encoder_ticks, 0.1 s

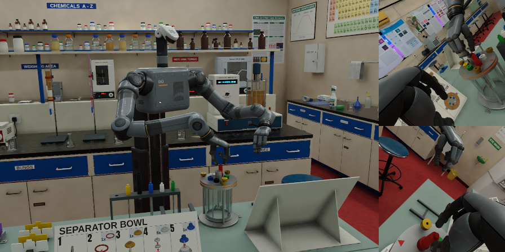R joints 31 37 -41 105 56 -61 -12, 564 -47 266, 4 3 -100, 47 88 5, 12, tips 17 27 123, 25 66 125, 6 44 75, -13 40 67. L joints 16 42 -15 100 83 -57 -44, 590 185 281, 17 -30 -94, -47 81 -35, 19, tips 16 -22 123, 26 -71 125, 6 -44 74, -13 -41 66. Torso joints 829. Base. Camera 1611 -1080 730, -76 62 -20, 63 77 -2
2403,2473,1580,3238,2682,1357,1915,12,17,27,123,25,66,125,6,44,75,-13,40,67,2230,2526,1882,3188,2991,1394,1544,19,16,-22,123,26,-71,125,6,-44,74,-13,-41,66,829,0,0,2048

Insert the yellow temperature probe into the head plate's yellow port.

2382,2464,1609,3251,2682,1347,1907,12,17,26,124,25,65,125,6,44,75,-13,41,66,2230,2526,1882,3189,2990,1394,1543,19,17,-22,123,26,-71,125,6,-44,74,-13,-41,66,829,0,0,2048
